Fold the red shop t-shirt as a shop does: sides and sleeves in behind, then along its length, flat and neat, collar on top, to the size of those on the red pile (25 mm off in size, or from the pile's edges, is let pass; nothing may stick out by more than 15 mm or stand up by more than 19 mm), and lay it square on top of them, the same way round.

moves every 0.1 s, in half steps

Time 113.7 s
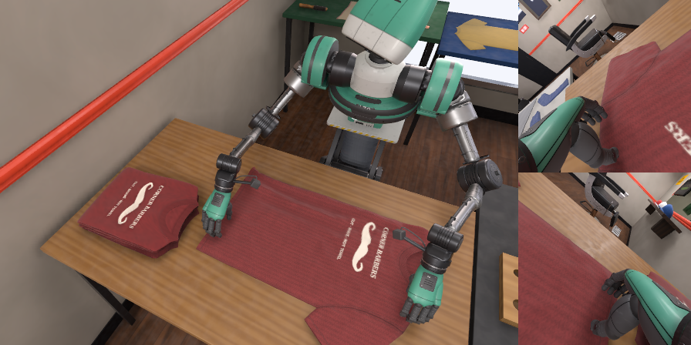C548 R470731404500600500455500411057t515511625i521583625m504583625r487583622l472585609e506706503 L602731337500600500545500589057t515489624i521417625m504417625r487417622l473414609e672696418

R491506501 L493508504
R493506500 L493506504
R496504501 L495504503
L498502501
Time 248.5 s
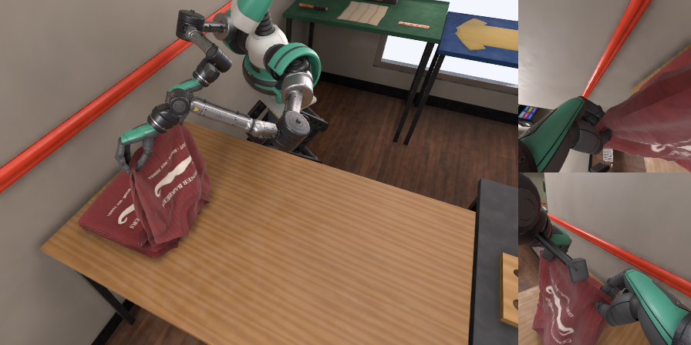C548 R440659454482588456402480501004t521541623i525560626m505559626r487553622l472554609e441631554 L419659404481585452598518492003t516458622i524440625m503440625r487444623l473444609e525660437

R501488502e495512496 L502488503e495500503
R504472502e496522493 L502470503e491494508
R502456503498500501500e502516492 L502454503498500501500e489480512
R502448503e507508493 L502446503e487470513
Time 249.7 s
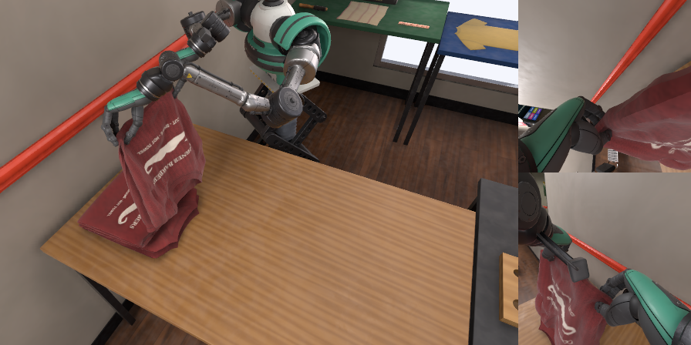C548 R440634454482588456402480500004t521541623i525560626m505559626r487553622l472554609e448631550 L419634405480585451598518492003t516458622i524440625m503440625r487444623l473444609e518644444

R497492499e519520492 L499494498e494492509
Re513520494 Le493506504
hold
hold
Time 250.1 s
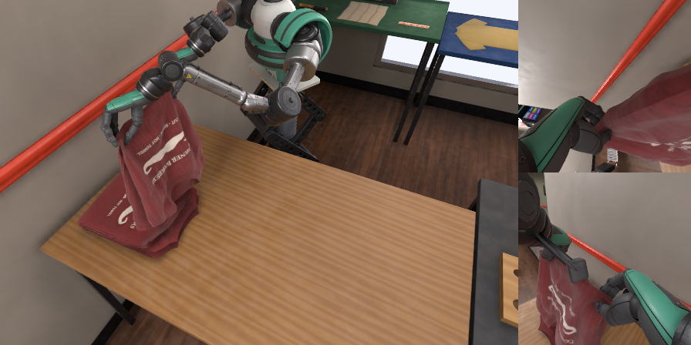C548 R440634454482588456402480500004t521541623i525560626m505559626r487553622l472554609e450634549 L419634404481585451598518492003t516458622i524440625m503440625r487444623l473444609e518644445

R501494502500500500500 L499494503500500500500
hold
L501496502
hold
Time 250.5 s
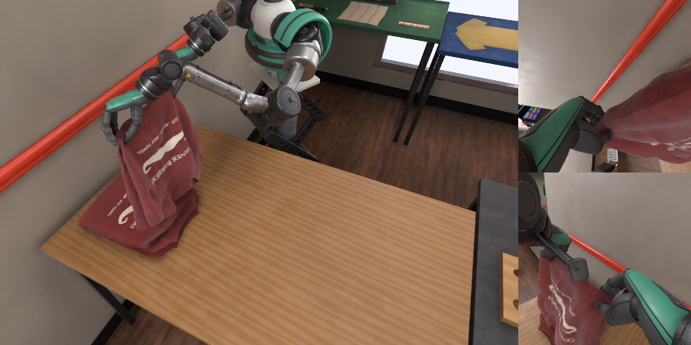C548 R440634454482588456402480501004t521541623i525560626m505559626r487553622l472554609e450634549 L419634405481585451598518492003t516458622i524440625m503440625r487444623l473444609e517643445

hold
hold
hold
hold
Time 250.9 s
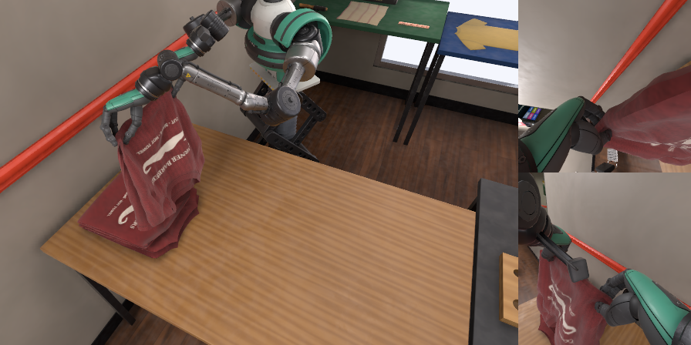C548 R440634454482588456402480501004t521541623i525560626m505559626r487553622l472554609e450634549 L419634405481585451598518492003t516458622i524440625m503440625r487444623l473444609e517643445

hold
hold
hold
hold
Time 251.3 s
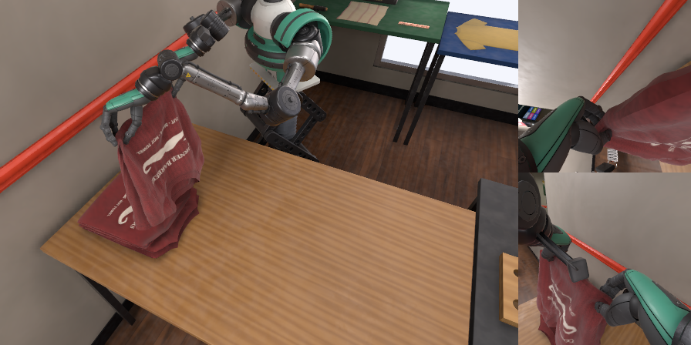C548 R440634454482588456402480501004t521541623i525560626m505559626r487553622l472554609e450634549 L419634405481585451598518492003t516458622i524440625m503440625r487444623l473444609e517643445

hold
hold
hold
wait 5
B499502500
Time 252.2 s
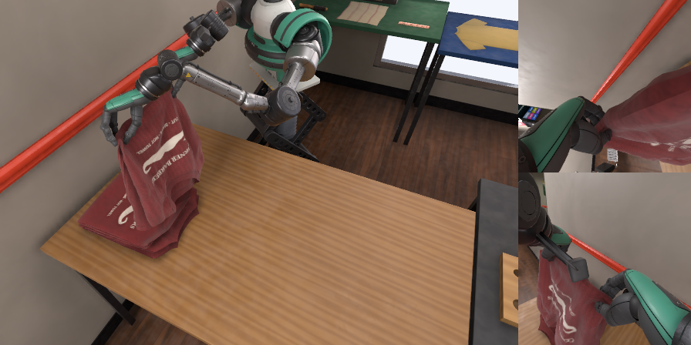C548 R440634454482588456402480501004t521541623i525560626m505559626r487553622l472554609e450634549 L419634405481585451598518492003t516458622i524440625m503440625r487444623l473444609e517643445

B495507500
B490515500
B484523500
B480529500
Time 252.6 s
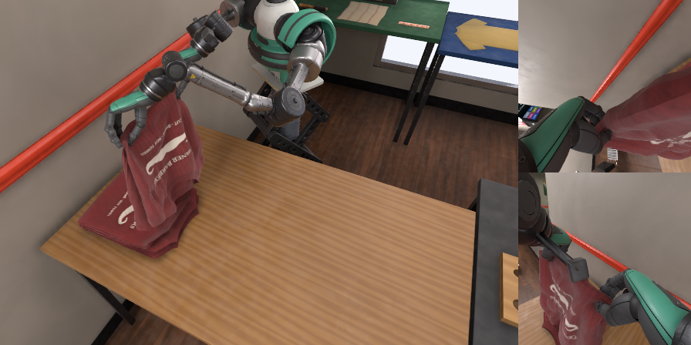C548 R445634452482588456402481501004t521541623i525560626m505559626r487553622l472554609e456634546 L423634402481585451598517492003t516458622i524440625m503440625r487444623l473444609e523643442

B477533500
B476534500
B477533500
B480529500
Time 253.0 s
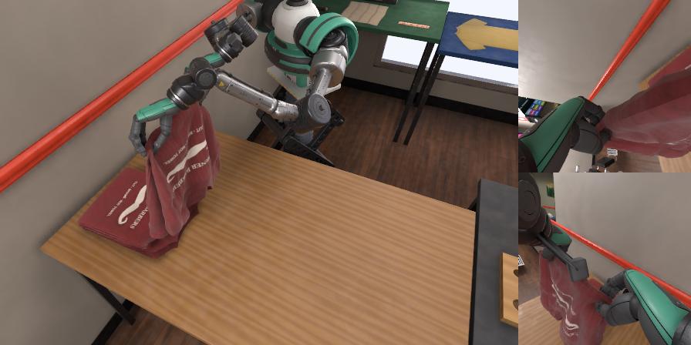C548 R462634443482588456402480500004t521541623i525560626m505559626r487553622l472554609e472634538 L440634394481585451598518492003t516458622i524440625m503440625r487444623l473444609e538643435

B484524500
B489516500
B495508500
hold
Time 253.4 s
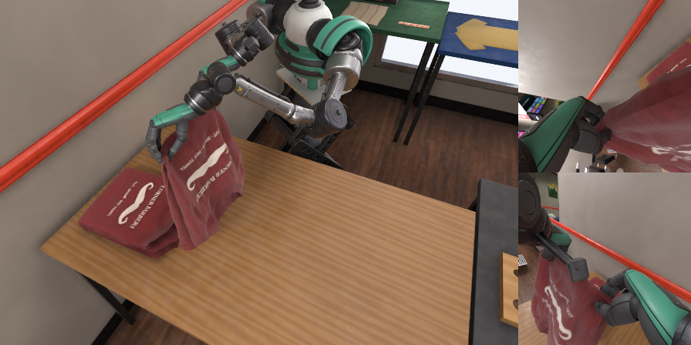C548 R470634439482588456402480500004t521541623i525560626m505559626r487553622l472554609e480634534 L449634389480585452598518492003t516458622i524440625m503440625r487444623l473444609e546643431

hold
hold
hold
hold
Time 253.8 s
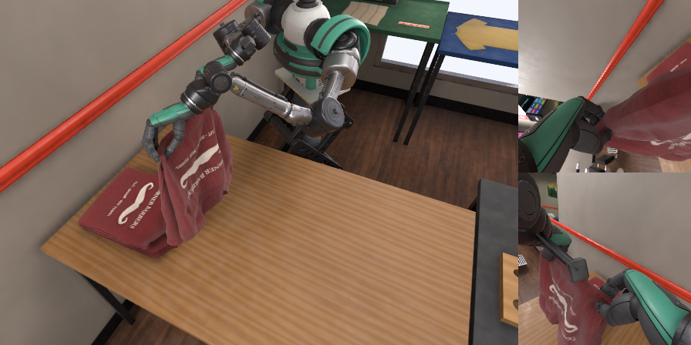C548 R468634440482588456402480501004t521541623i525560626m505559626r487553622l472554609e479634534 L447634390481585451598518492003t516458622i524440625m503440625r487444623l473444609e546643431

hold
hold
hold
hold
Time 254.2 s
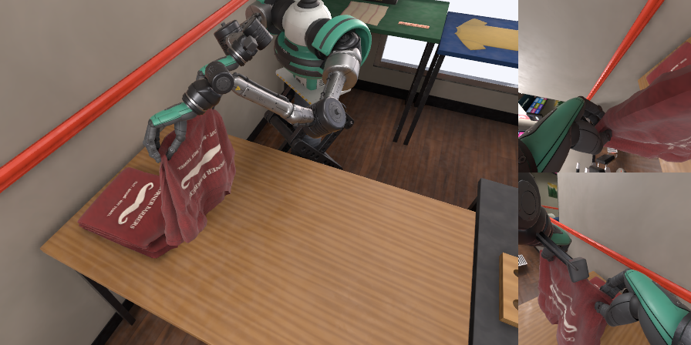C548 R469634439482588456402480501004t521541623i525560626m505559626r487553622l472554609e479634534 L448634390481585451598518492003t516458622i524440625m503440625r487444623l473444609e546643431

hold
R504498507502502499500 L504498507502502499500
R509498513503504498500e495490503 L507498514502504499500
R513498520505504497500e493486504 L510498522502504499500
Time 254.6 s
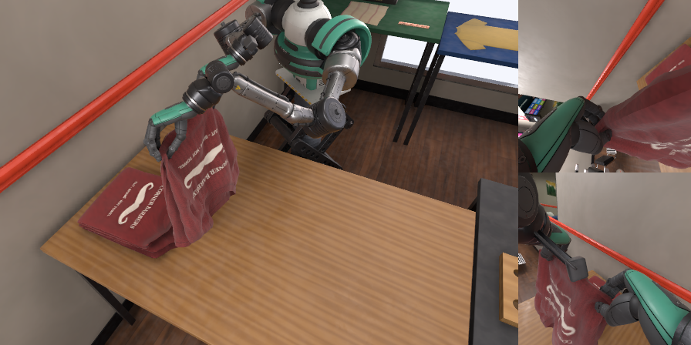C548 R470634440482589457402481502004t521541623i525560626m505559626r487553622l472554609e479633534 L448634391480586452598518491003t516458622i524440625m503440625r487444623l473444609e547643430

R513498523505506497500e493486504 L512500526502504496500
R514498524507506496500e495484503 L513498527504506495500
R513500527507506496500e490480507 L513500527505508497500
R516496528506506494500e490474507 L514496529505508497500
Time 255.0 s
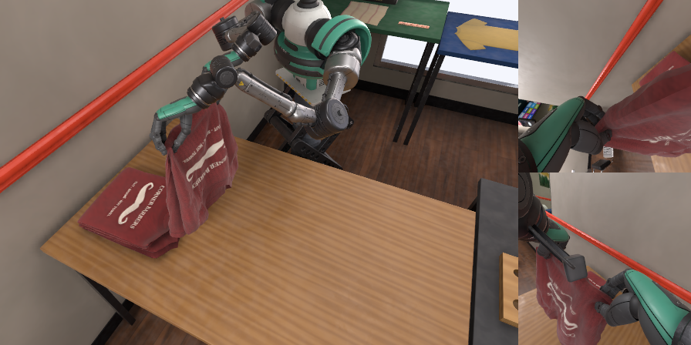C548 R472634446483591462401483505004t521541623i525560626m505559626r487553622l472554609e477630535 L451634397480587455598516487003t516458622i524440625m503440625r487444623l473444609e548644430

R517498529507508493500e491472508 L514500532504508495500
R517498529508508494500e491460511 L514498532504506495500
R517498529508506494500e488448515 L514498532505506497500
R516498528508506494500e491442516 L514498532505508497500
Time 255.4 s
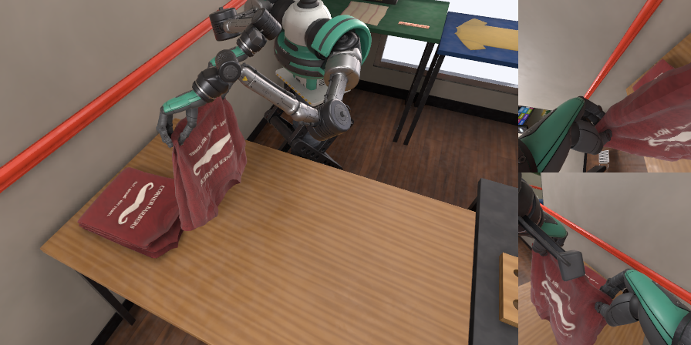C548 R476634452485593467401487509004t521541623i525560626m505559626r487553622l472554609e475622538 L453634403481589459598513483003t517458622i524440625m503440625r487444623l473444609e550645429

R514498529508508494500e495450518 L513500530504508495500
R515496526507508496500e498454516 L512498526504506495500
R513498523506506494500e501460512 L512498526505506497500
R512500521506504494500e499472510 L510502522503506498500
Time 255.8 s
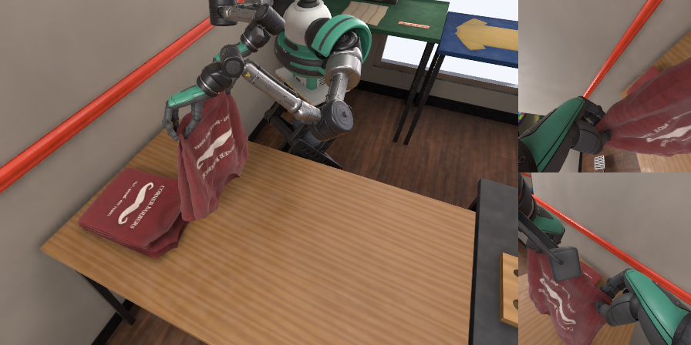C548 R479634458486595473402490514004t521541623i525560626m505559626r487553622l472554609e474612541 L456634409481591462597511478003t517458622i524440625m503440625r487444623l473444609e551645429

R508498516505504497500e501478509 L507498517503504498500
R504496509e504482502 L504496509
hold
R501498502 L501498502
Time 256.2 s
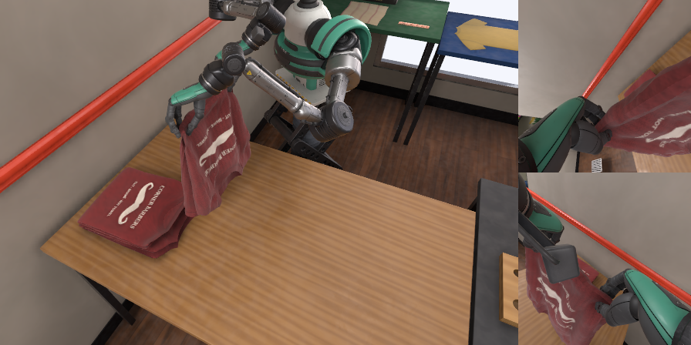C548 R480634460487596475402491516004t520541623i525560626m505559626r487553622l472554609e475609542 L457634411481591464597510477003t517458622i524440625m503440625r487444623l473444609e552645429

hold
hold
hold
hold
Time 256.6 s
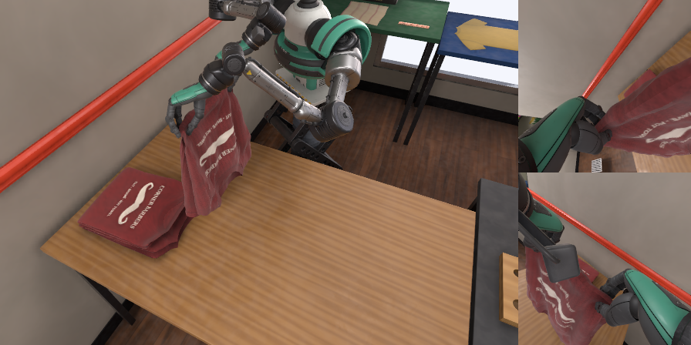C548 R480634460487596475402491516004t520541623i525560626m505559626r487553622l472554609e475609542 L457634412482591464597510477003t517458622i524440625m503440625r487444623l473444609e552645429

hold
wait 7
R498498501 L498500504 B500500501
R498498504 L494500506500502500500 B500500503
R494498506500502500500 L493498507 B500500504
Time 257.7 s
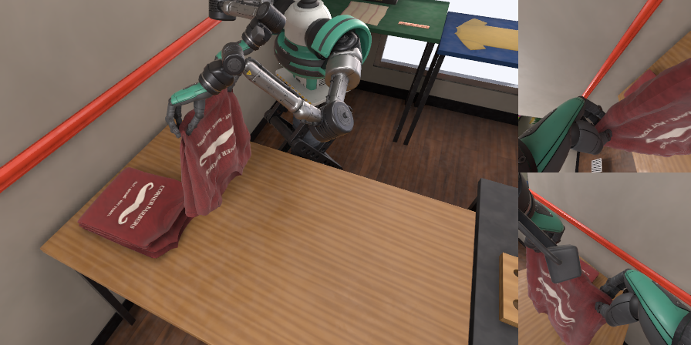C548 R480634460487596475402491515004t520541623i525560626m505559626r487553622l472554609e474609542 L457634412482591464597510477003t517458622i524440625m503440625r487444623l473444609e552646429

R493500507 L489498509500502500500 B500501506
R491500508500504500500 L486498512500504500500 B500501507
R489498509500504500500e494492509 L483498511 B500501509
R488498510500504500500e492490513 L483498514500504500500 B500500510
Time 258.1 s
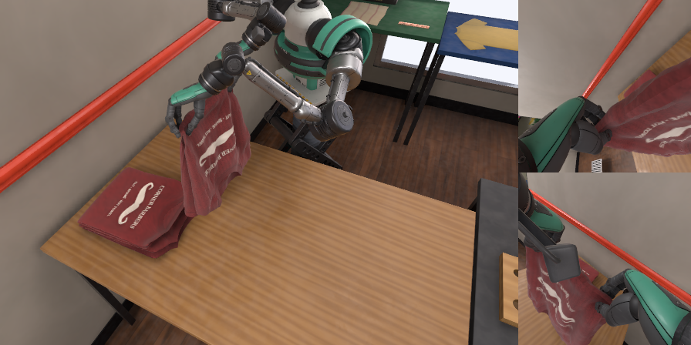C548 R480634460487596475402491516004t520541623i525560626m505559626r487553622l472554609e473609541 L457634411482591464597510477003t517458622i524440625m503440625r487444623l473444609e552645430

R486498514500504500500e490490514 L479498519500504500500 B500500511
R485500517500506500500e491494511 L476500521500506500500 B500501513
R481498518500506500500e488492515 L472498523500506500500 B500501514
R482500517500506500500e488490515 L471500522500506500500 B500501515
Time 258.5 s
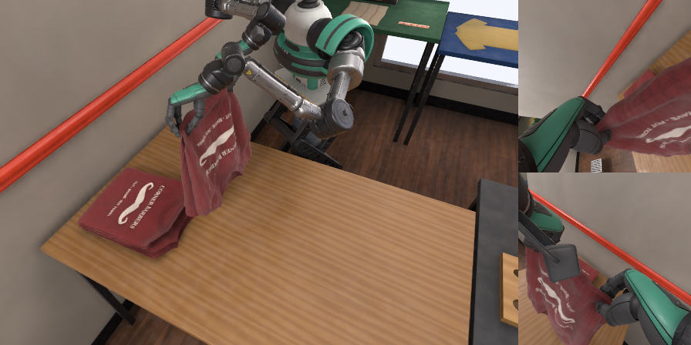C548 R480634460487596475402491516004t520541623i525560626m505559626r487553622l472554609e472607541 L457634412482591464597510477003t517458622i524440625m503440625r487444623l473444609e552645431

R481498518500506500500e487492516 L469498523498508501500 B500501517
R478498522500508500500e488488518 L467498527498508501500 B500501518
R477498523500508500500e486490519 L465500530500508500500 B500501519
R474498522500508500500e484490520 L462498530500508500500 B500501520
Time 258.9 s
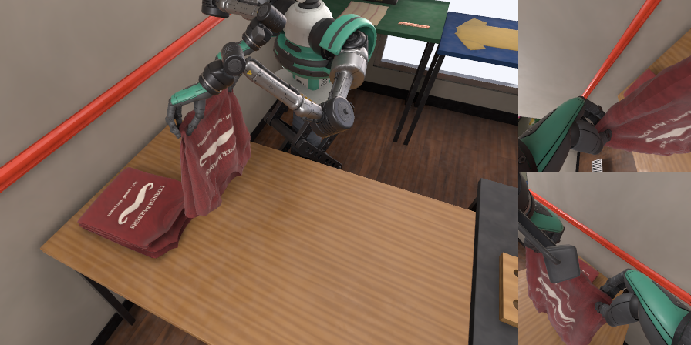C548 R480634460487596475402491516004t520541623i525560626m505559626r487553622l472554609e469605540 L457634412482591464597510476003t517458622i524440625m503440625r487444623l473444609e552644432

R472498523502508499500e484492520 L461498531500508500500 B500502521
R473498525502508499500e484488523 L459498532501508502500 B500501522
R473500525500508500500e484488523 L457500533501508502500 B500501522
R472498526500510500500e484488523 L456496534500510500500 B500501523
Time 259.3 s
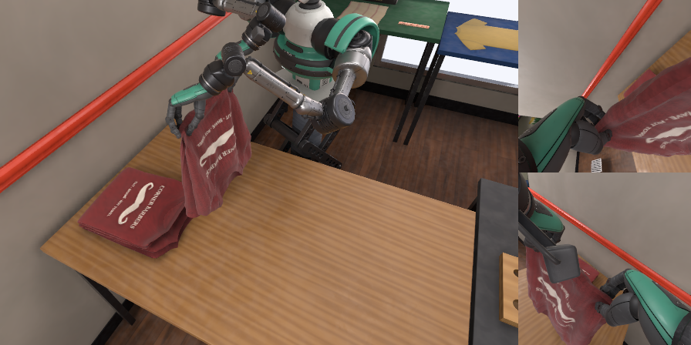C548 R480634460488596475402491515004t520541623i525560626m505559626r487553622l472554609e467602539 L457634411482591464597510477003t517458622i524440625m503440625r487444623l473444609e553642435

R469498530500510500500e482490524 L456500539500510500500 B500502524
R468498528500510500500e482490524 L455498537498510501500 B500502525
R470500527500510500500e484490523 L454500535498510501500 B500502525
R470498527500510500500e482490527 L452498536500510500500 B499501525
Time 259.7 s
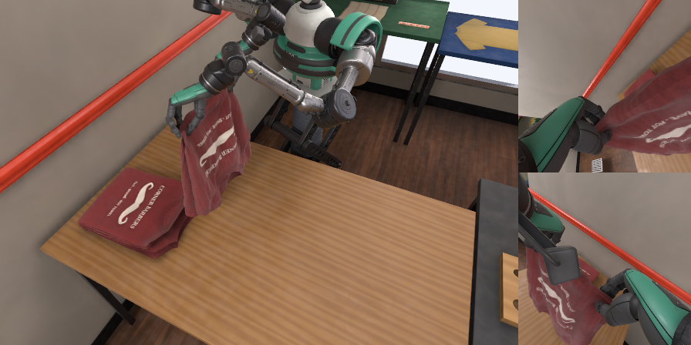C548 R480634459488596475402491516004t520541623i525560626m505559626r487553622l472554609e464600537 L457634411482591463597510477003t517458622i524440625m503440625r487444623l473444609e554641437

R468498528500510500500e483488525 L453500538500510500500 B499501525
R468498531500510500500e483488525 L453496541501510502500 B500502525
R468498531500510500500e483490525 L453498541501510502500 B500502525
R468500528501510502500e483490525 L452500536500510500500 B500502526
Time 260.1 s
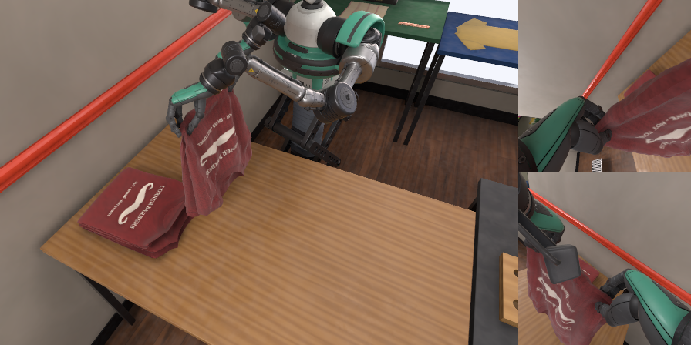C548 R480634460488596475402492516004t520541623i525560626m505559626r487553622l472554609e462598535 L457634412482591464597510477003t517458622i524440625m503440625r487444623l473444609e555638440

R470498527501510502500e485490524 L452500536500510500500 B500501526
R469498530500510500500e483490525 L453496538498510501500 B500501525
R468500528502510499500e483492525 L453500538500510500500 B500501525
R468496528500510500500e484490527 L453498538500510500500 B500502525
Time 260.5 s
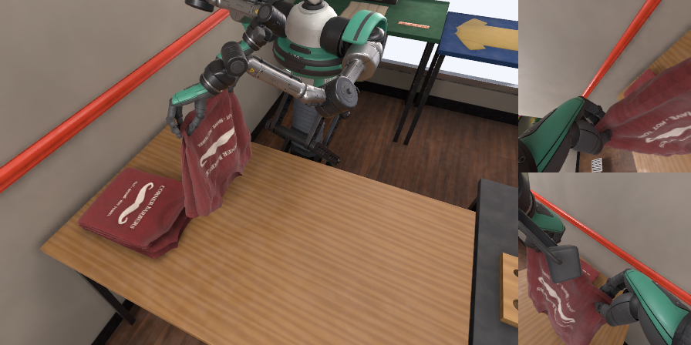C548 R480634460488596475402491515004t520541623i525560626m505559626r487553622l472554609e459596533 L458634411482591463597510477003t517458622i524440625m503440625r487444623l473444609e556636444

R470498527500510500500e486490526 L454500535501510502500 B500502524
R472500526500510500500e483494525 L457498533499510503500 B500502523
R473498525500508500500e485492524 L459496532500510500500 B500501523
R473498525500508500500e487492523 L459498532500508500500 B500501522
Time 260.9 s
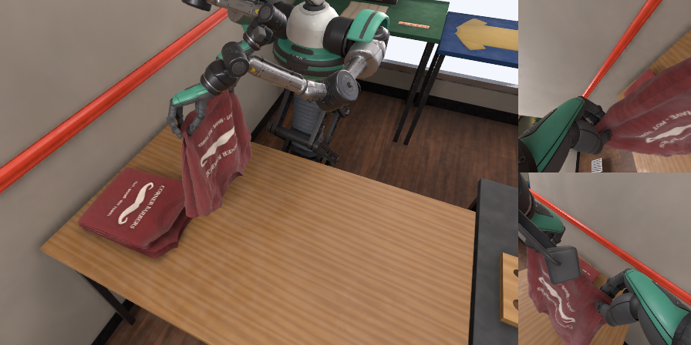C548 R481634459488596475402491515004t520541623i525560626m505559626r487553622l472554609e458595531 L458634411482591464597510477003t517458622i524440625m503440625r487444623l473444609e556633448

R472498526500508500500e488492522 L460498534500508500500 B500501521
R473498525500508500500e488492522 L462500533498508501500 B500501520
R476498521500508500500e489494519 L464498529498508501500 B500501520
R479500519502508499500e491494518 L466498525500508500500 B500501519
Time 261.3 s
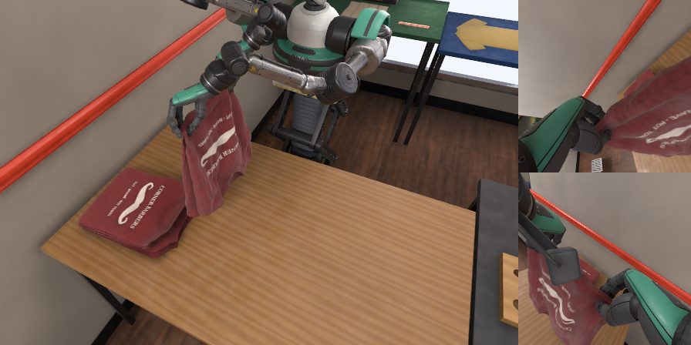C548 R481634459488596475401492515004t520541623i525560626m505559626r487553622l472554609e456593530 L458634411482591463597510477003t517458622i524440625m503440625r487444623l473444609e556630452

R479500519503508501500e492494517 L468498524500506500500 B500502517
R481498518501506502500e491494518 L471500524500506500500 B500501516
R482498517500506500500e489496517 L472498523500506500500 B500501515
R484498515500506500500e491496516 L474498519501506502500 B500501514
